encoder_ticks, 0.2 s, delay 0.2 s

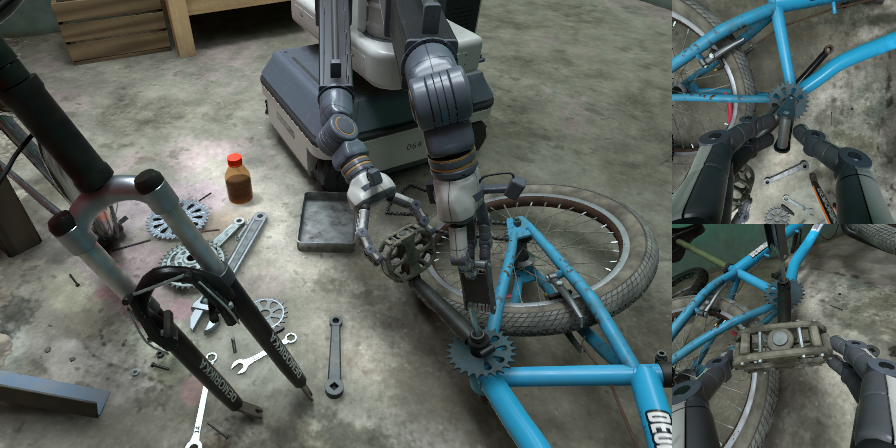R joints -65 73 274 61 -32 26, 295 643 207, -13 86 -50, 98 5 -17, 97, tips 0 -59 145, 12 55 147, -12 56 147. L joints 63 92 229 -18 -81 157, 296 822 324, -19 29 -94, 78 62 4, 19, tips 0 18 146, 12 -17 147, -12 -18 146. Torso joints 25. Camera 681 1176 821, -32 -68 -66, -90 43 0
1304,2876,274,2744,1678,2349,97,0,-59,145,12,55,147,-12,56,147,2769,3092,229,1849,1123,3829,19,0,18,146,12,-17,147,-12,-18,146,25

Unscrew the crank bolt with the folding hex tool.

1303,2877,275,2746,1679,2349,82,0,-22,143,12,22,144,-12,22,145,2768,3097,228,1849,1117,3828,33,0,26,146,12,-25,147,-12,-25,146,25
